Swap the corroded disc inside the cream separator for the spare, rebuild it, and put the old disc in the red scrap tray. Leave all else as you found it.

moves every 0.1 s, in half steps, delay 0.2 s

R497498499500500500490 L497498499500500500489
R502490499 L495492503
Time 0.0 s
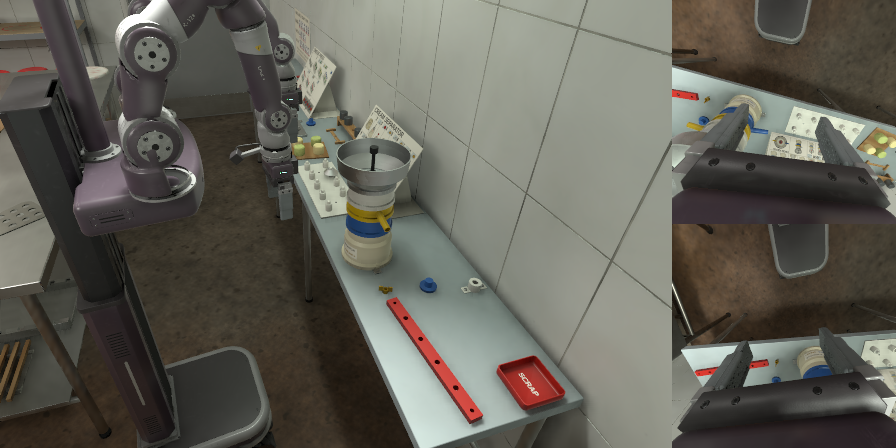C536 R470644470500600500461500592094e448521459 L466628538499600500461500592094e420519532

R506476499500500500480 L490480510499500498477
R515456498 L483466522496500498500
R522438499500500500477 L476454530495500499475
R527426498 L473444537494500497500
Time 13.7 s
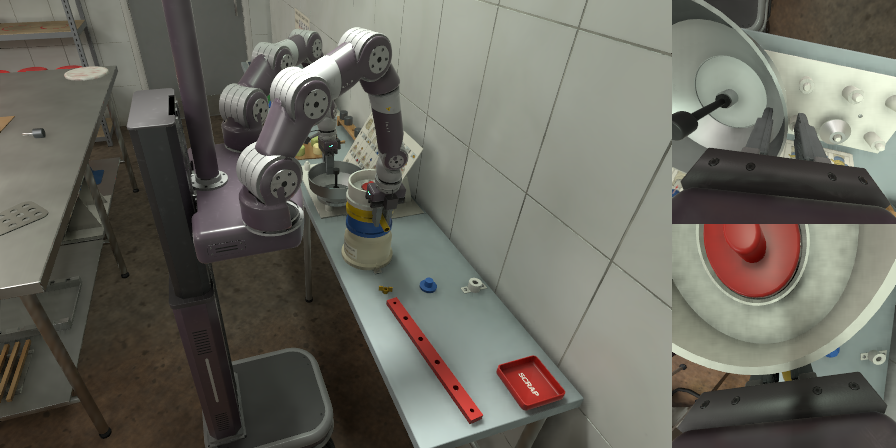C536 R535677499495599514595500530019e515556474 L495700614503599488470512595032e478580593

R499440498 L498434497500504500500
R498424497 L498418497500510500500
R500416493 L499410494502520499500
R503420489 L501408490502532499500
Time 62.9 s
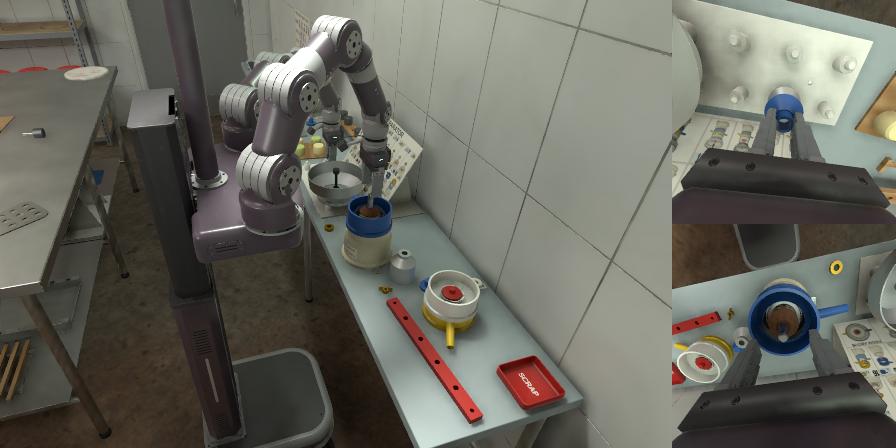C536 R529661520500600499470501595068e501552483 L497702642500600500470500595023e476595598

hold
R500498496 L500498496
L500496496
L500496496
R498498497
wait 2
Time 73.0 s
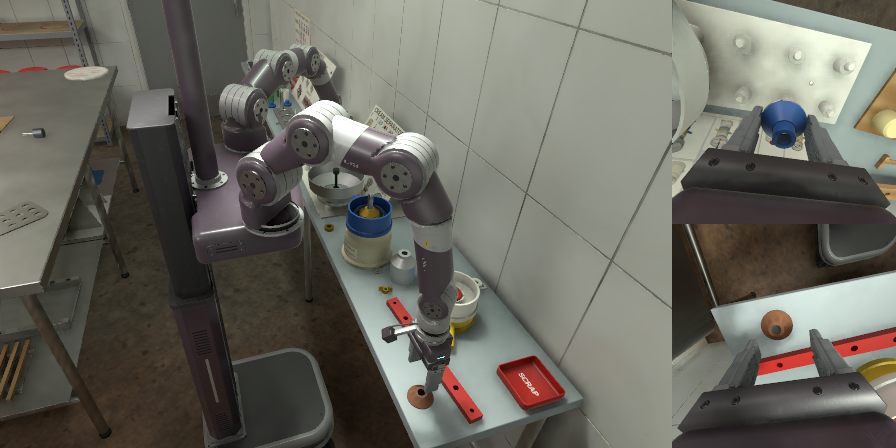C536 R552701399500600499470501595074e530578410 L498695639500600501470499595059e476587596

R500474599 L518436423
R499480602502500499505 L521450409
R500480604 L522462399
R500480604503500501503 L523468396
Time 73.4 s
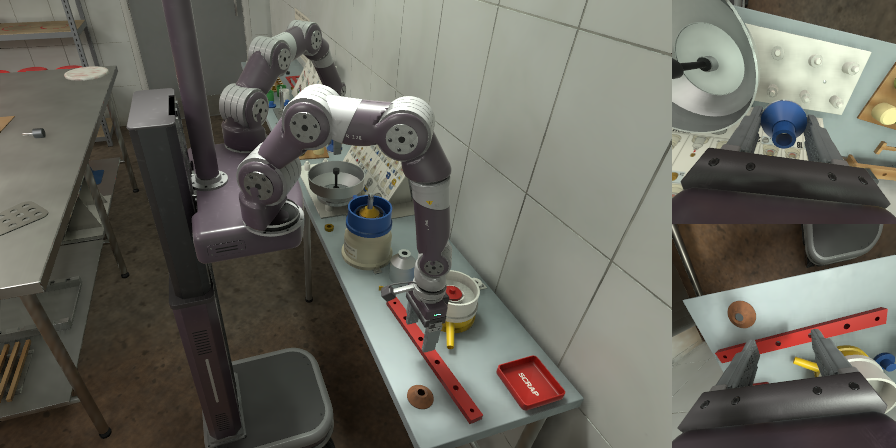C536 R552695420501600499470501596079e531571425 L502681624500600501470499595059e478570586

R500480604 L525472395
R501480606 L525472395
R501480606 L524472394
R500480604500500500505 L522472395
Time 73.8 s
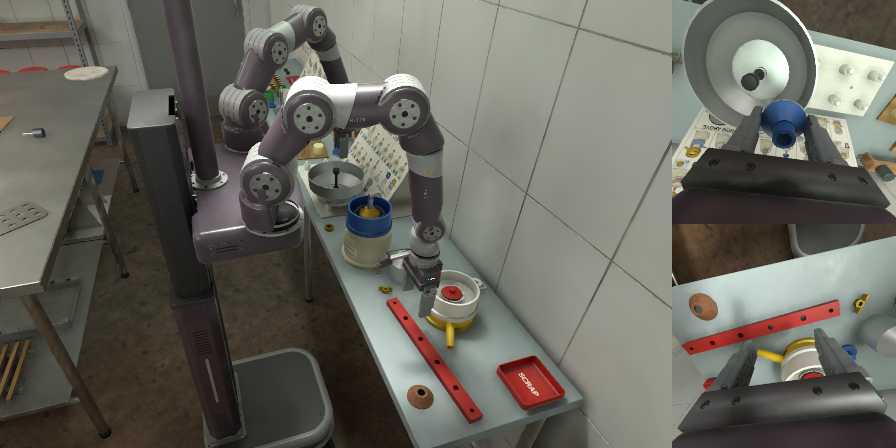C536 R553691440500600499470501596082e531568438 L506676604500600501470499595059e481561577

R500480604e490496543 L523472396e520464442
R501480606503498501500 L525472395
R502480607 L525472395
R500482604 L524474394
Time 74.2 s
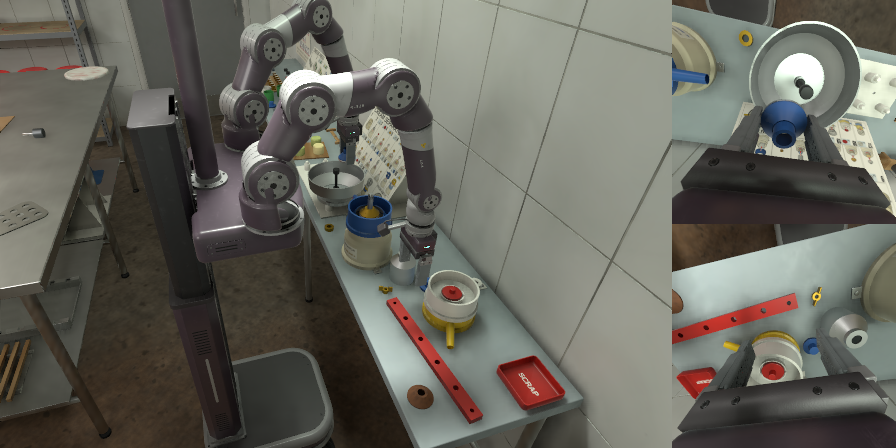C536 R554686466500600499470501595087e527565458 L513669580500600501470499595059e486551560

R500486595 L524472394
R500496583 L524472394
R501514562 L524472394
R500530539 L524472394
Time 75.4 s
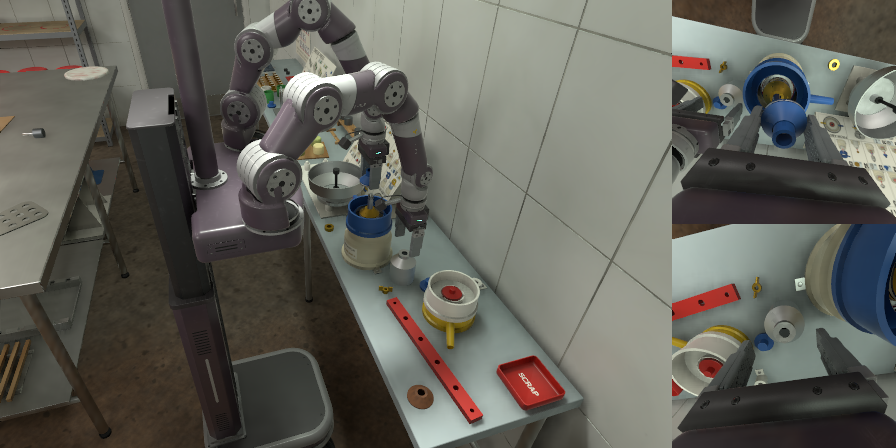C536 R554690492500600500470500595087e525572474 L527660522500600501470499595059e489544524

R497498499 L498512497
hold
L497500499
hold
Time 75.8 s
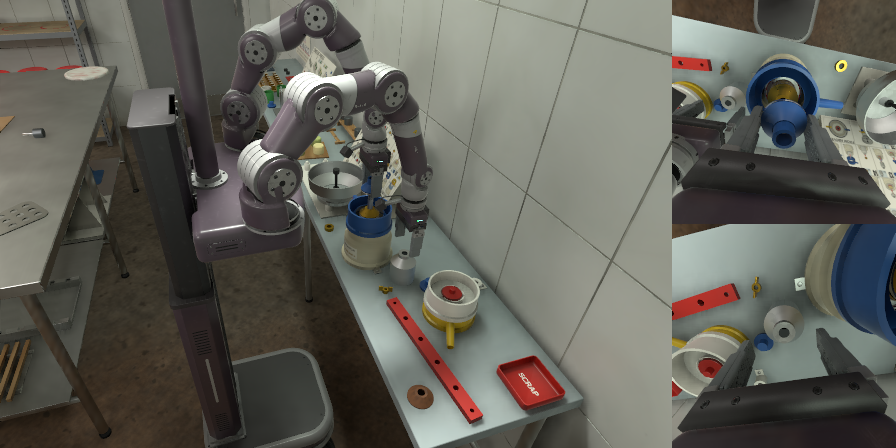C536 R554690492500600500470500595087e525572474 L527663521500600500470500595059e490546524

hold
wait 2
R497498502
hold
R498498501
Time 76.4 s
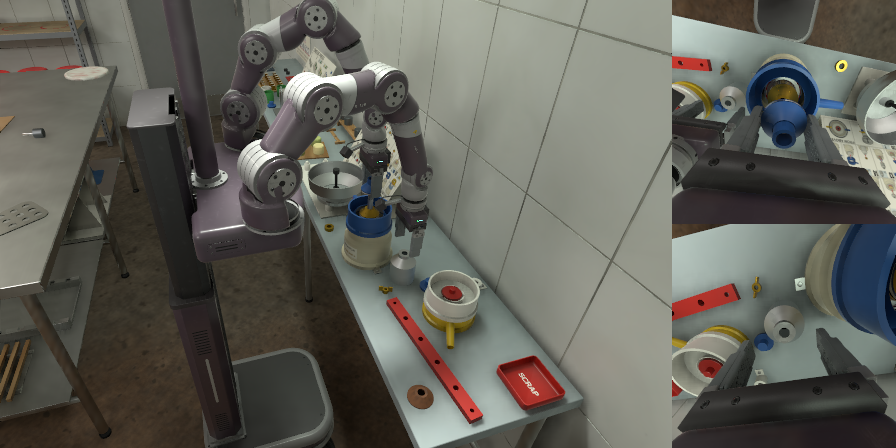C536 R555690492500600500470500595087e525572474 L527663521500600500470500595059e491546524

hold
hold
R497512499 L497510499
R496526498 L496522500
R496532498 L497530499
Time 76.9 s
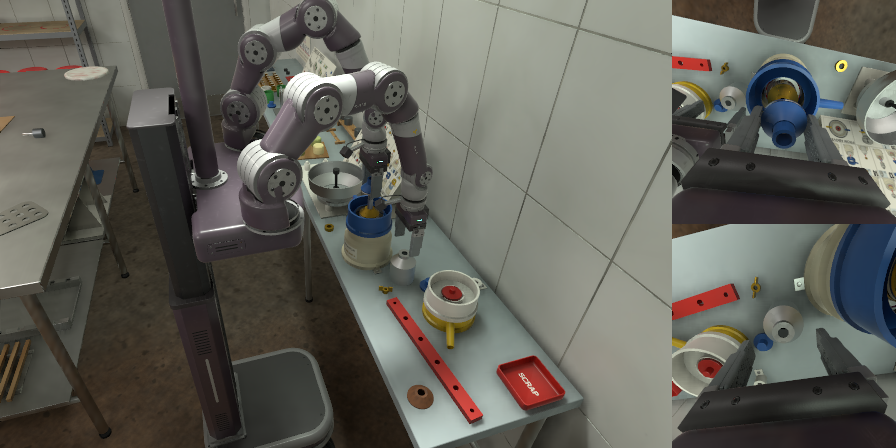C536 R554691492500600500470500595087e525572474 L527663521500600500470500595059e491546524

R497534499 L499532498
R497536499 L497532499
R497534499 L497534499
R497532499 L497536499
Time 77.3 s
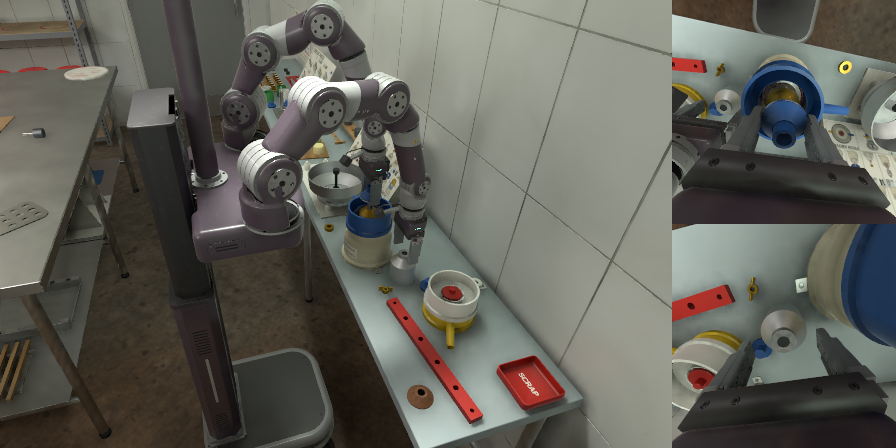C536 R554698492500600500470500595087e527578475 L527670521500600500470500595059e494550523

R497532499e514528508 L497538499e512516500
R498530501 L498532501
R497526499 L497524502
L498512501
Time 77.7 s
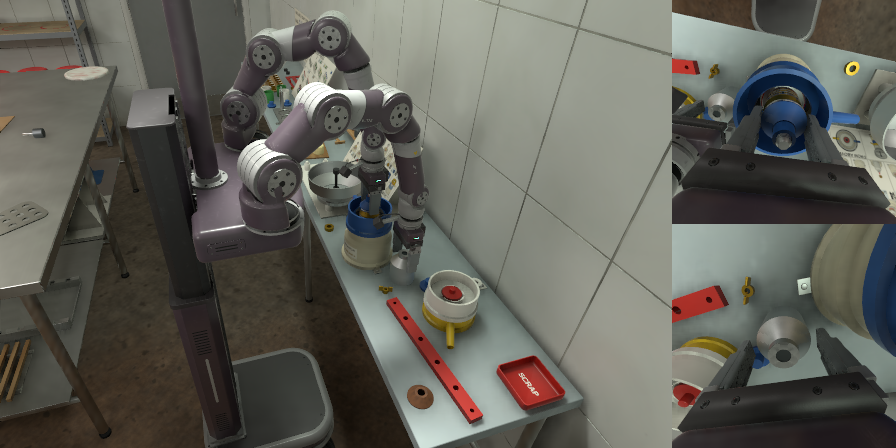C536 R554706492500600500470500595087e529584477 L527678521500600500470500595059e498556523

R497502499
hold
hold
hold
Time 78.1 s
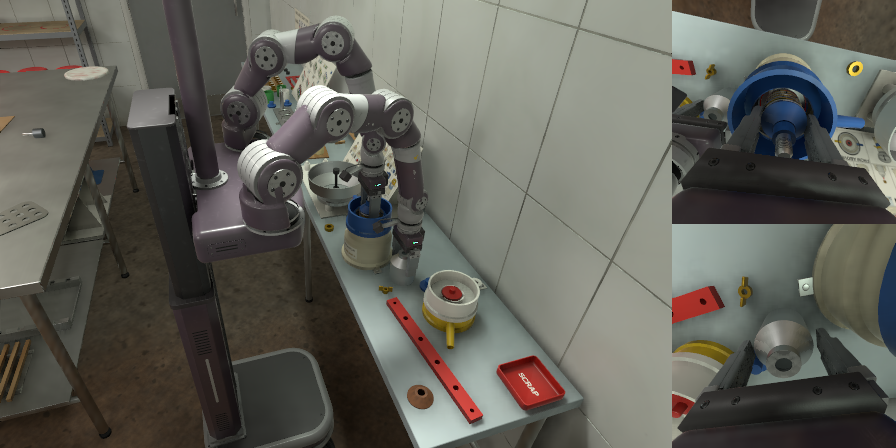C536 R554709492500600500470500595087e530587477 L527681521500600500470500595059e500559523

hold
R497498499500500500477 L497498499500500500510
hold
hold
hold
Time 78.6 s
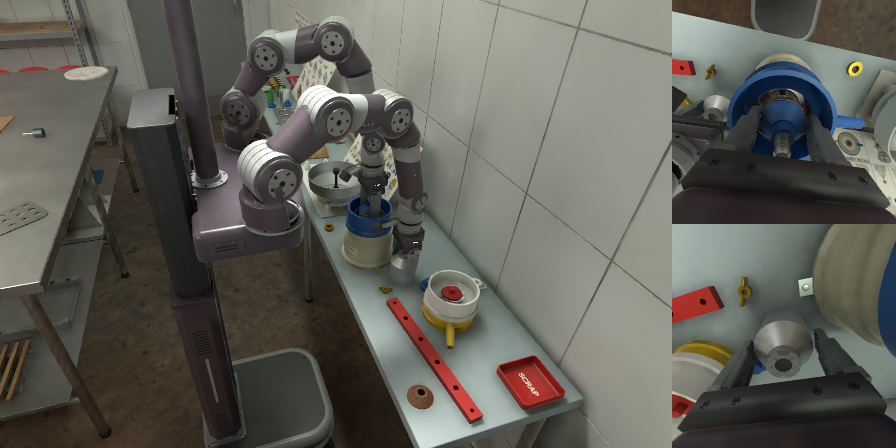C536 R554709492500600500470500595073e530587477 L527681521500600500470500595069e500559523

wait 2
L497482499
R500496500 L497462499
R500482500 L498438501
R498464501 L498420501500498500500
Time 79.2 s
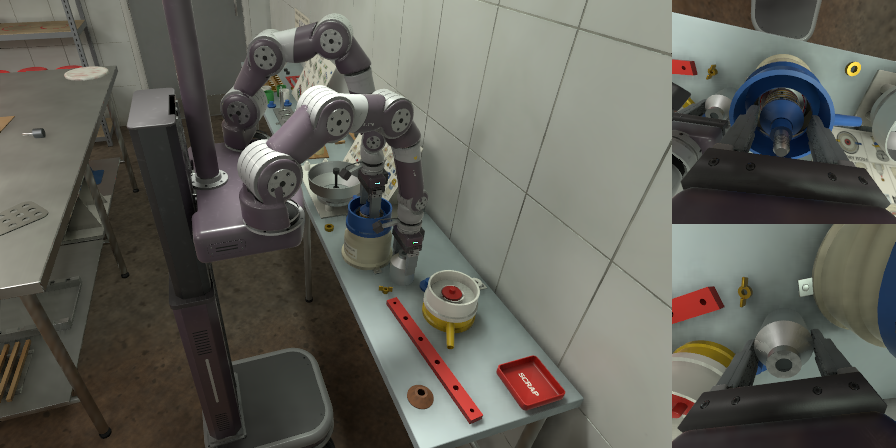C536 R554709492500600500470500595073e530587477 L527677521500600500470500595069e498556523

R497440499 L497412502500490500500
R497422499 L491414505500480500500
R497408499 L484436512500472500500
R498400501 L477464520499468503493
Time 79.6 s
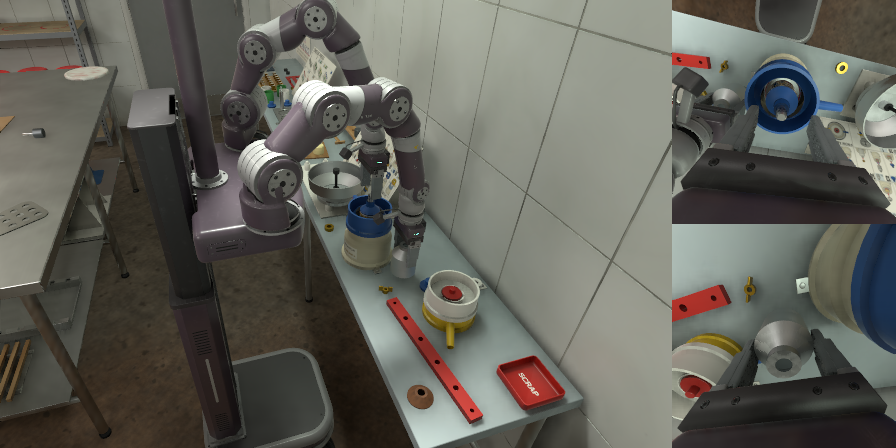C536 R554697492500600500470500595073e527577476 L526659521501600500463500593069e487544524

R495396503 L466500533499464503500
R492398509 L458528543500464500490
R482402520 L451550551502464499500
R471406530 L446562554500466500495
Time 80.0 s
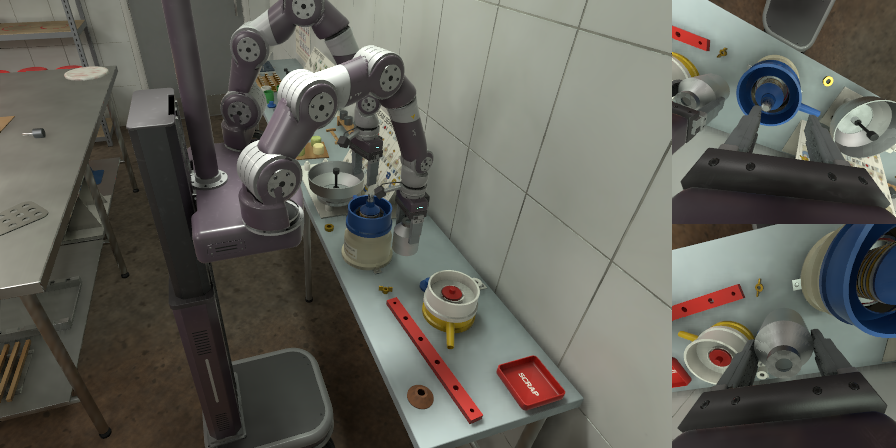C536 R553675493500600500470500595073e520560472 L520658528500600500440500580057e483541528

R461414541 L444568555500466500500
R453422550 L443570556502464499496
R445434557 L446572554502464499500
R443442561 L452576549500464500500
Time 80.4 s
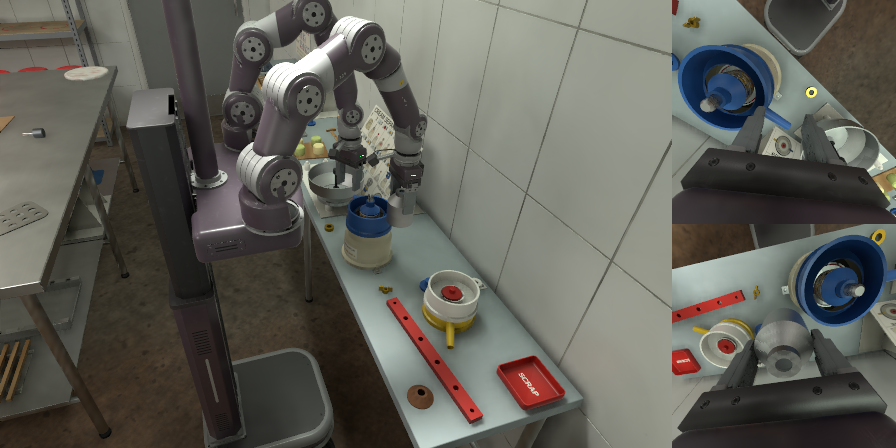C536 R546657501501600500470500595073e508548472 L508673540500600499421500562048e488549537

R445450560 L459582540500464500500
R448458558 L465586534502466499500
R457478546 L471588526502466499500
R466500533 L480586517502466499500
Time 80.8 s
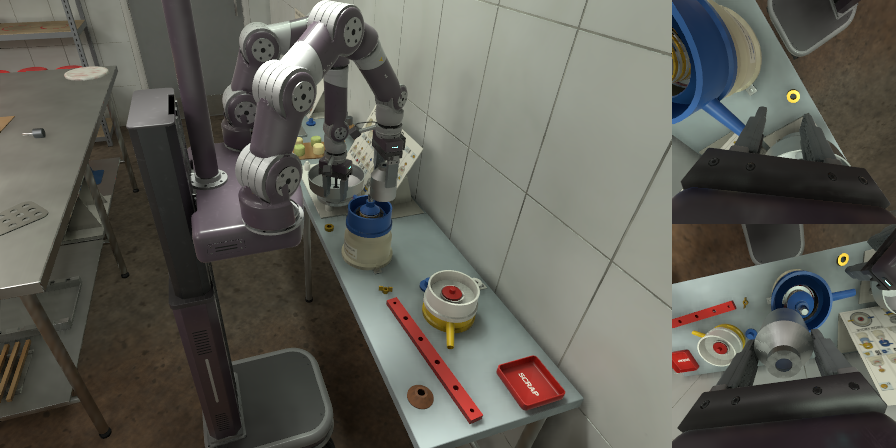C536 R534646514500600500470500595073e499543474 L499690549499600500408500538048e494564547

R480530521 L489574509502472499500
R490554510 L493560504502480499500
R494560501 L496540500499490498500
R496550498 L497520499
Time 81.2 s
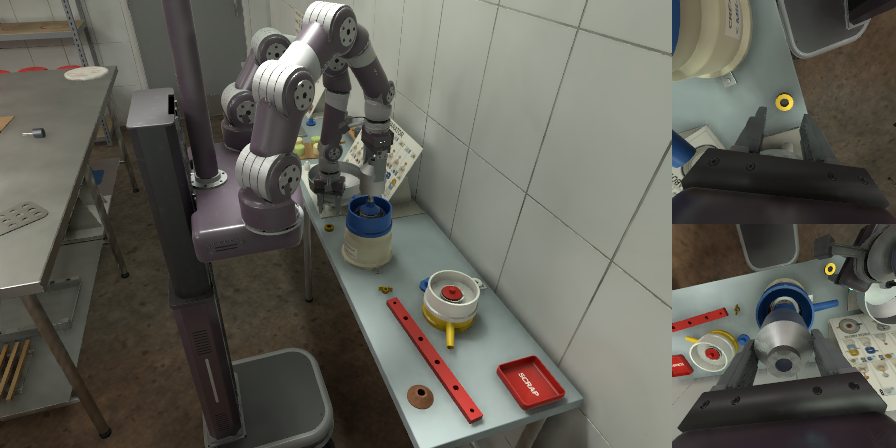C536 R530652520500600500470500595073e499546480 L496707552499600500402499518048e499580552

R498534497 L498508497502500499500
R498520497 L498504497
R499508498
R499502498
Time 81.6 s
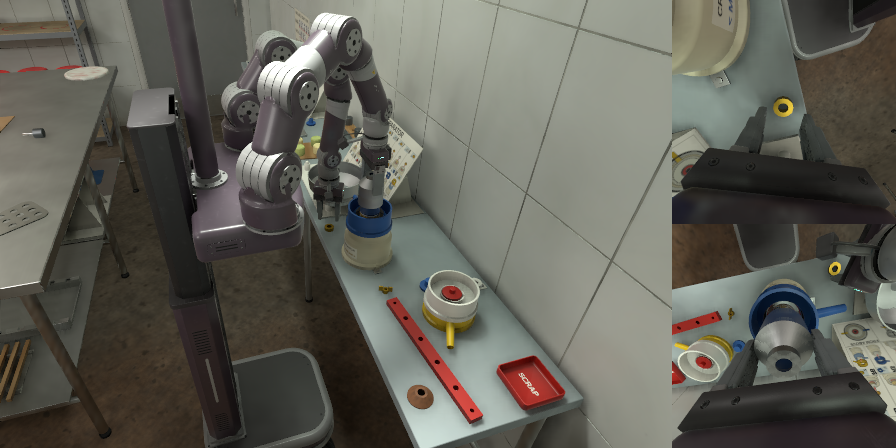C536 R529660520500600500470500595073e501551482 L496710552500600500401500517048e499583553

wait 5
R498498497
hold
hold
hold
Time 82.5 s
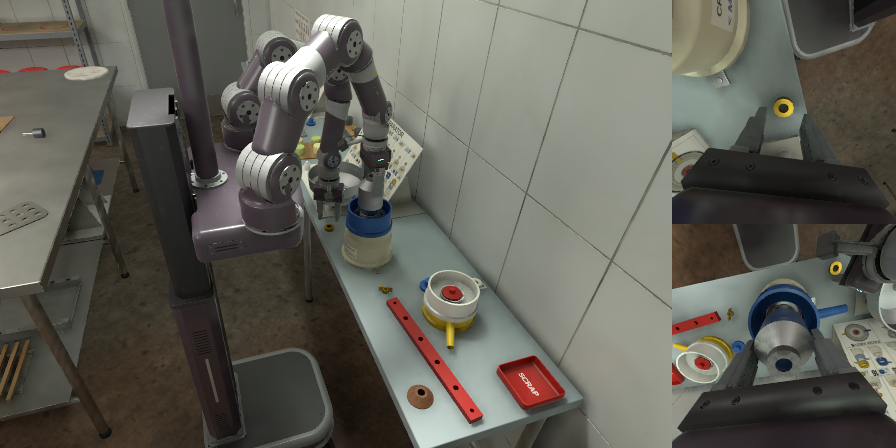C536 R529661520500600500470500595073e501551483 L496710552500600500401500517048e499583553

R498512497 L499512498
R497526495 L498526497
R498540497 L498534497
R499546498 L501534497
R498542497 L499530498
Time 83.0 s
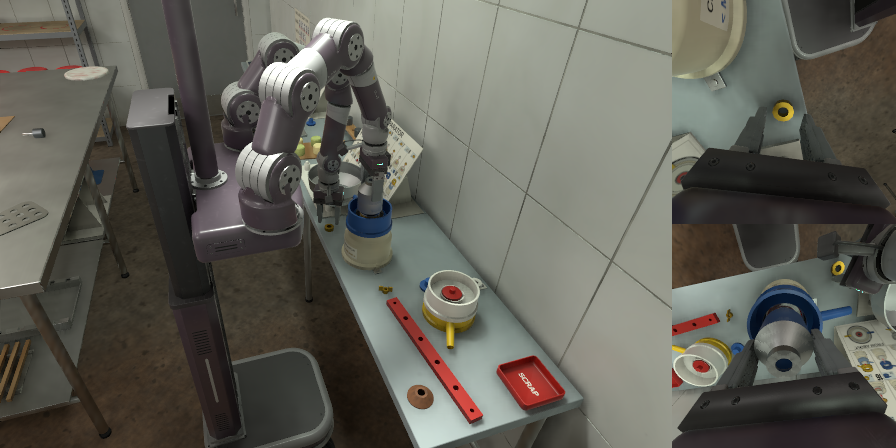C536 R529665520500600500470500595073e502553484 L496714552500600500401500517048e500586553

R499534498 L497524499
R498526497 L496514498
R496524498
R499520498 L501498497
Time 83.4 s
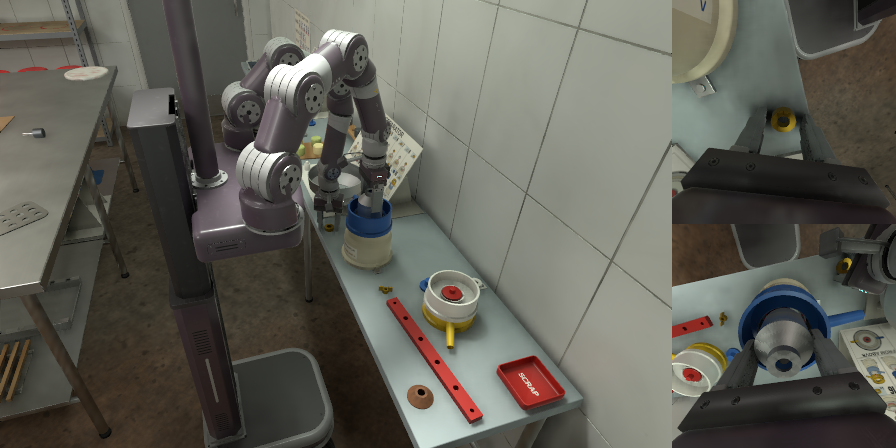C536 R529675519500600500470500595073e505560488 L496721552500600500401500517048e501594554

R498516497
R498508497
hold
hold
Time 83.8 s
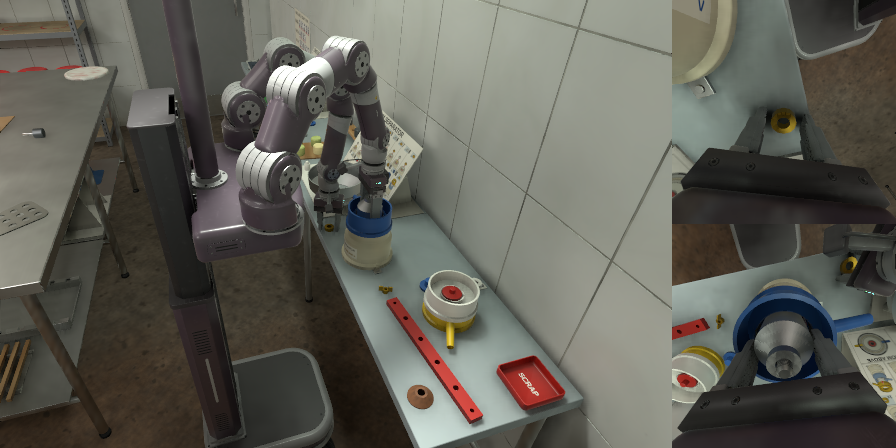C536 R529679520500600500470500595073e506563489 L496721552500600500401500517048e501594553

hold
R499498498500500500514 L499498498500500500472
hold
hold
hold
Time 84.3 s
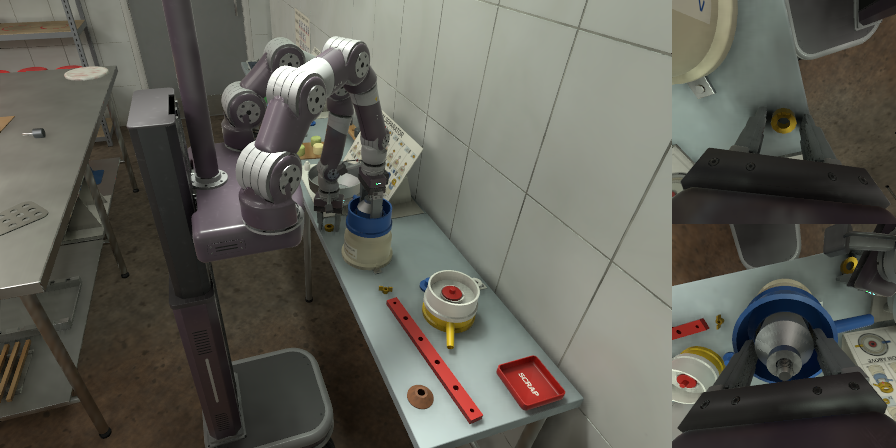C536 R529679520500600500470500595087e506563489 L496721552500600500401500517042e501594553

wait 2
R499480498 L499482498
R499460498 L499462498
R498436497 L501438497
R498418497500502500500 L501420495
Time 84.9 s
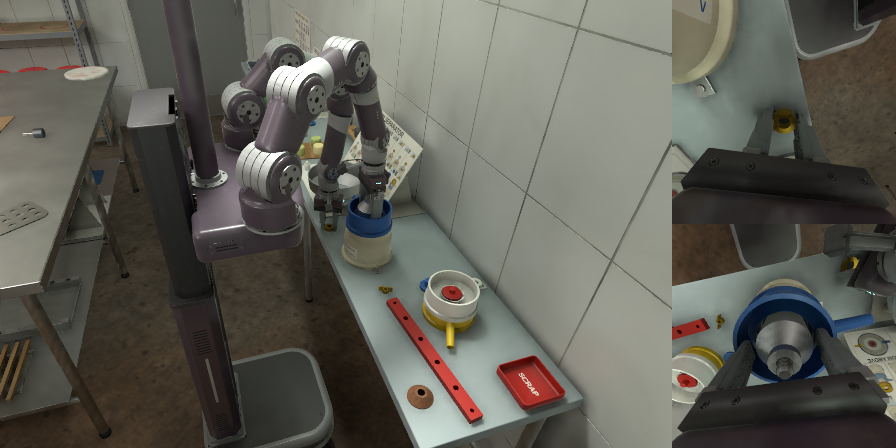C536 R529676520500600500470500595087e505560488 L496718552500600500401500517031e501590553

R499408494500514500500 L505408488
R503408489501526502500 L512408484
R510418481502534503500 L515422482
R515430470502536503494e496480477 L513440483e493444481
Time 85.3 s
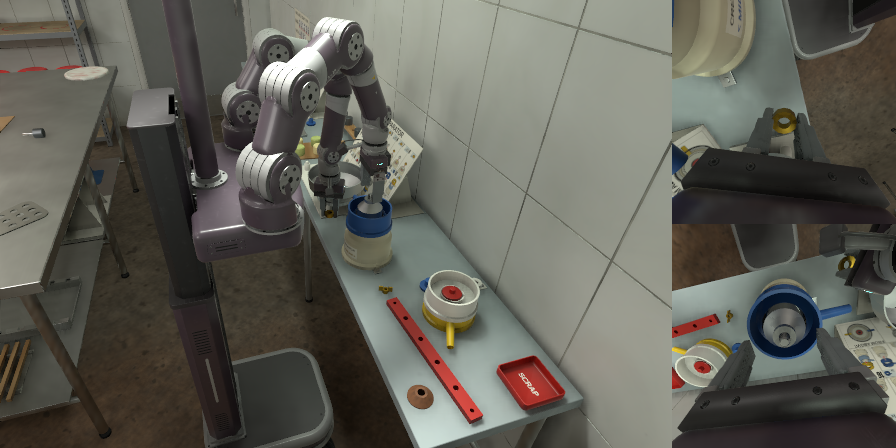C536 R529659519500600501477499597087e500548480 L497701551500600500401500517031e496572549

R522446457501538502500e495470456 L512460489500496500500e500462488
R527458447501538502487e498484476 L508474491500492500500e502476492
R532474435502536503500 L509472488500486500500
R539488424502536503480 L512466484500478500500
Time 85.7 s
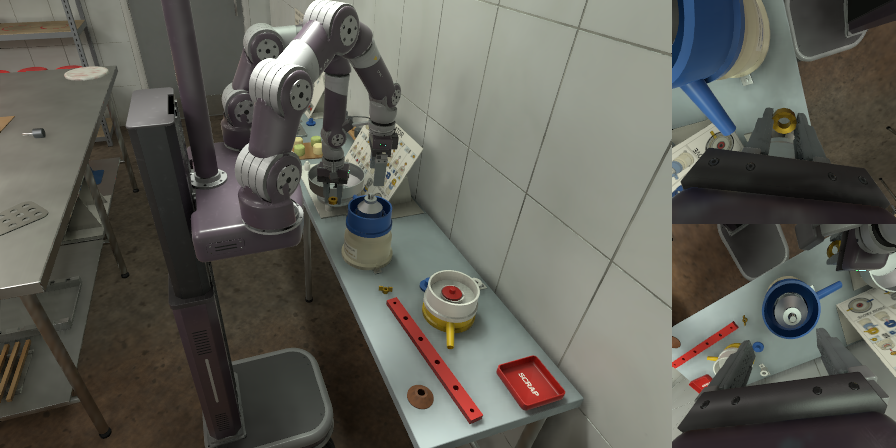C536 R533645512498600503504498600087e499541471 L500690548500600500401500515031e495562546

R544498417501538502500 L517458478500470500500
R548504412501538502493 L523454475500466500500
R549508409501538502500 L525454472498464501500
R549508409501538502493 L527454471498464501500
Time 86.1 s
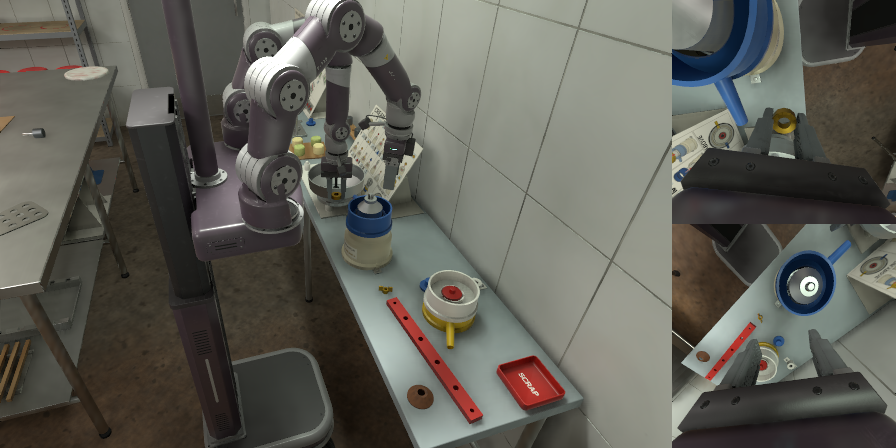C536 R542643495497600505532496595060e502539461 L503682545500600500400500496031e496554541

R549508409500536500500 L530454469500464500500
R547510410500536500493 L531456466502464499500
R547512413499538503500 L532458463500464500500
R548514415499538503493 L532460463500464500500
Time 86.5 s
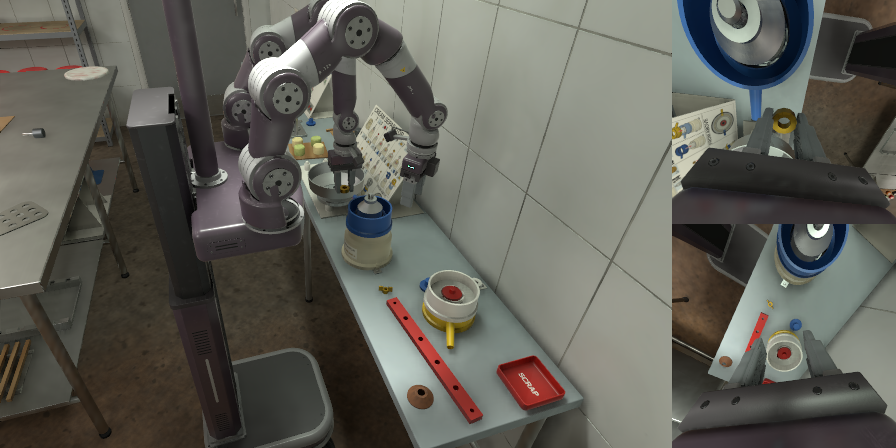C536 R552644478497600508554495584053e507540455 L509673539500600500404500473031e495548537

R546520420500536500500 L533460465498464501500
R540526426500536500500 L534458464497464499500
R535532433501538502500 L533460465499464498500
R534538439501538502500 L531462466500464500500
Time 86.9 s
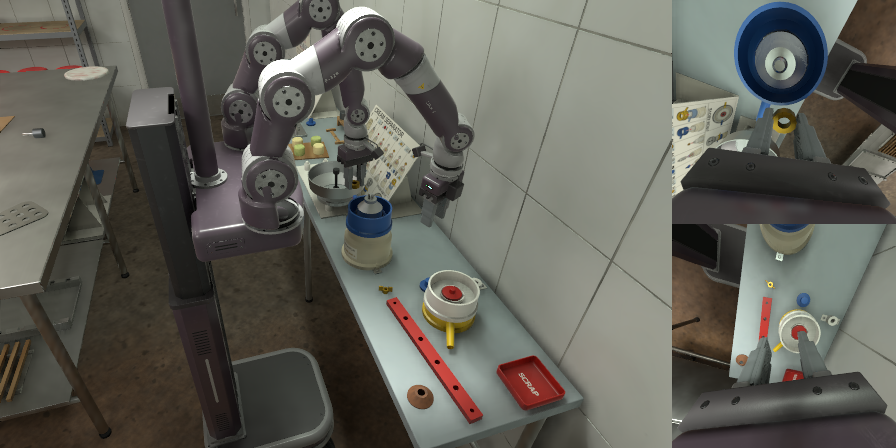C536 R563648460497599510575496566039e514543446 L516665531500600500415500448031e491542530

R530544443501538502500 L527470471500468500500
R528550449500538500500 L519482477500472500500
R526556457500536500500 L513494486500478500500
R520562463501536502500 L507500492497486499500
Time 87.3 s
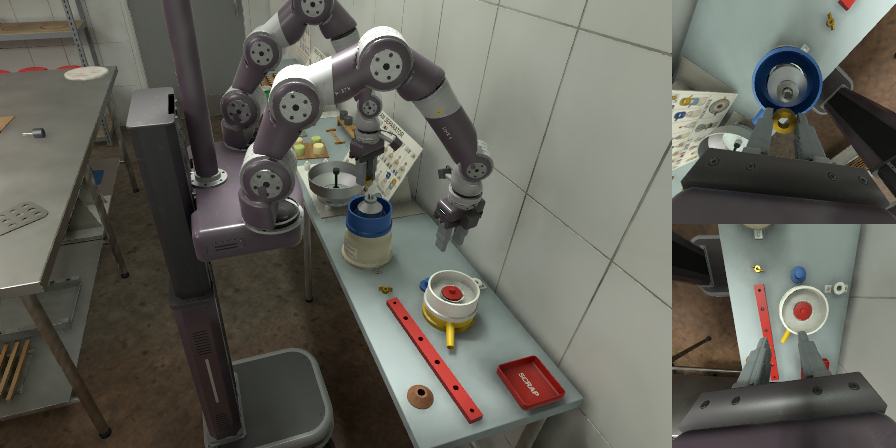C536 R570656446498599512591497542039e522549439 L524657524500600500432500427031e488540526

R516568468501538502500 L505510493
R514574473501538502500 L505520493
R511580480500536500500 L502522496
R510584485500536500500 L499516498
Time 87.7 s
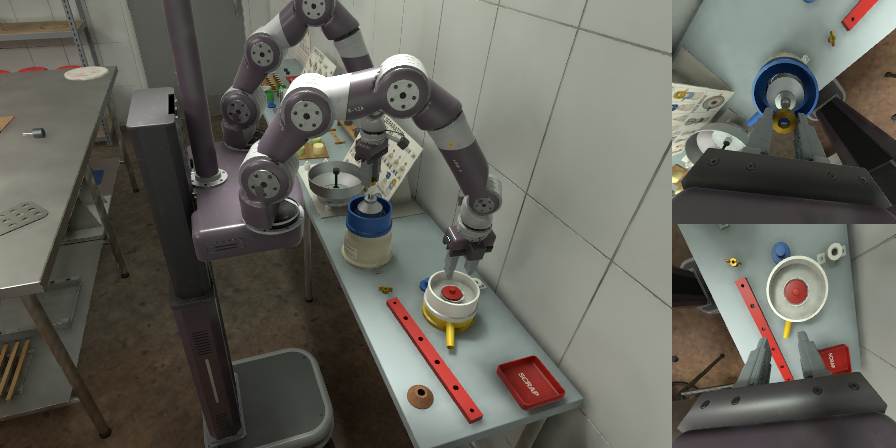C536 R576671436500599514599499511039e532563432 L527658521500600499440500420031e491542524

R506576490500532500500 L498508501
R500564496500526500500 L497504502
R497544499500514500500
R498524501
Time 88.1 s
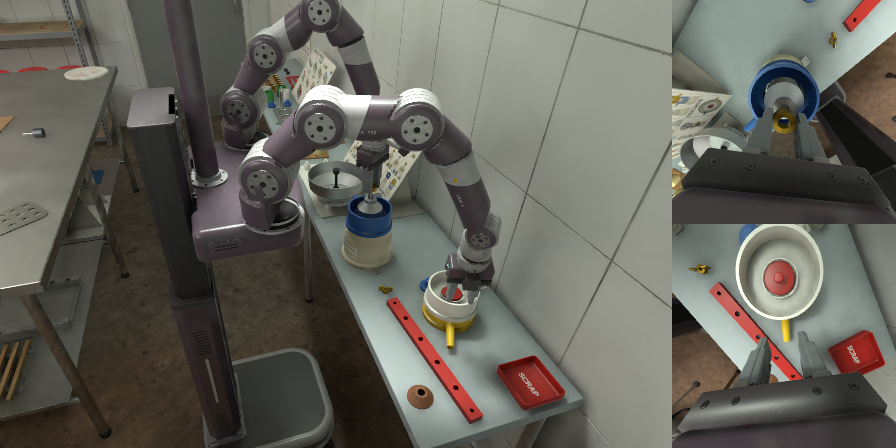C536 R578688433501599515599501487039e538575430 L527661520500600499440500420031e493543524

R498510501
R497506502
hold
R498498501
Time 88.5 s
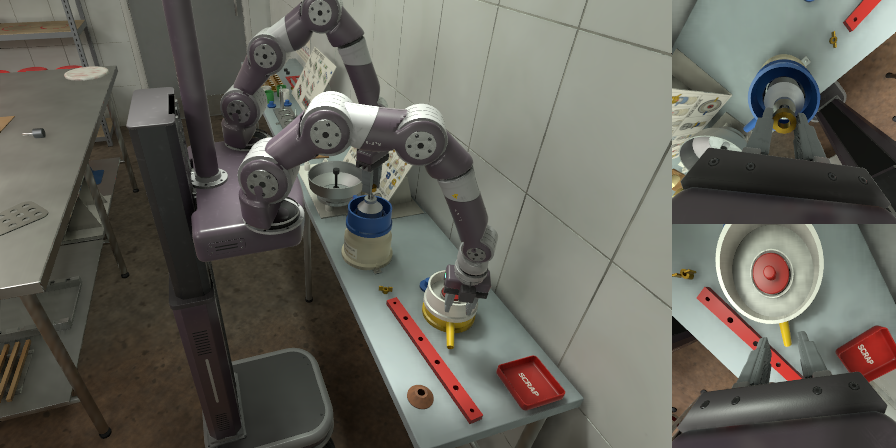C536 R578694433502599515598501483039e539579430 L527661520500600499440500420031e493543524

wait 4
R498498504
R496498505 L497500502
hold
L497498502
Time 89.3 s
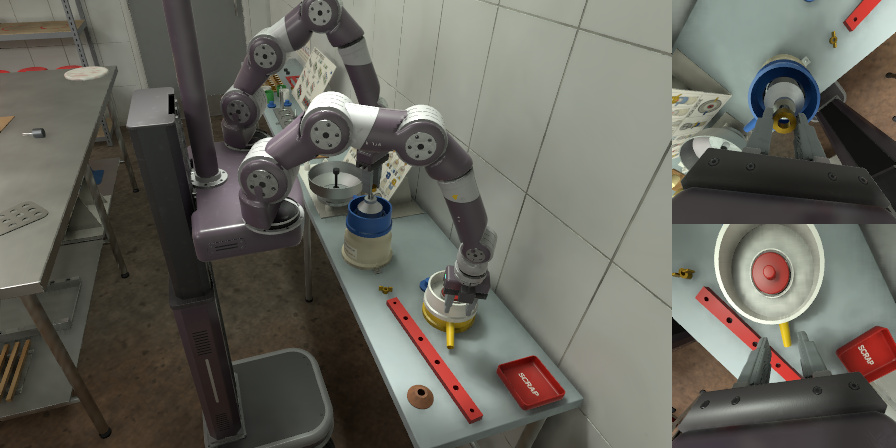C536 R578694433502599515598500483039e539579430 L527662520500600499440500420031e493544524

hold
hold
R497510502 L498504501e497510499
R496524500 L498512501
R496530500 L498516501
